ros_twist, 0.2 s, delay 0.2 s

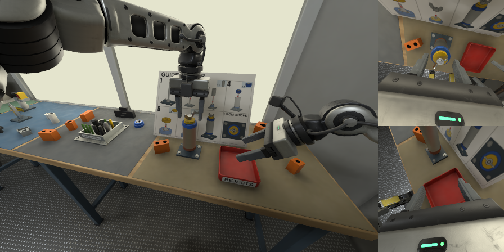R 418 -167 902, 36 61 -71, 87 -50 0, 80. L 507 -1 968, 0 0 -100, -25 -97 0, 60. Base. Head 0 32. Camera 130 1 1163, 85 0 -53, 0 -100 0

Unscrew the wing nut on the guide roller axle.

right_twist: {linear: {x: 0.000, y: 0.000, z: 0.000}, angular: {x: 0.00, y: 0.00, z: 0.00}}
right_gripper: {position: 0.080}
left_twist: {linear: {x: -0.086, y: -0.060, z: 0.003}, angular: {x: -0.02, y: 0.00, z: -0.44}}
left_gripper: {position: 0.060}
cmd_vel: {linear: {x: 0.000, y: 0.000}, angular: {z: 0.00}}
head: {pan: 0.00, tilt: 0.00}
